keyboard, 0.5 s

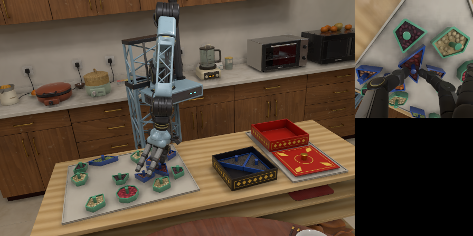R -146 718 1190, -16 99 3, -51 -6 -86, 20, tips 0 -23 176, 30 125 157, 0 21 178, -30 123 158. Base. Camera 782, -3 39 92, 100 9 0

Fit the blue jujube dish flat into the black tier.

> f7 x7 thumb 0 5 0 middle 0 -4 0
